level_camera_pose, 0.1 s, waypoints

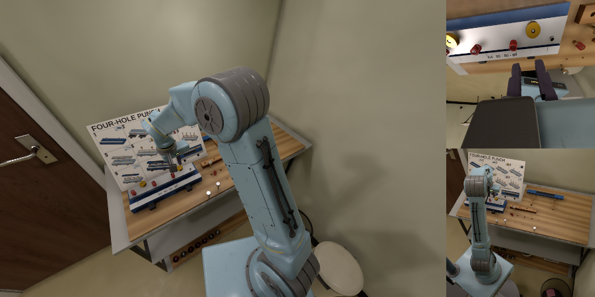R -201 496 402, 1 100 0, 80 0 61, 22. Head -12 45. Camera 642, 0 71 71, 100 0 0
R450624351501600500580500561022 E500500

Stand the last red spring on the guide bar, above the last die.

R471632356500600500553500585022 E504501
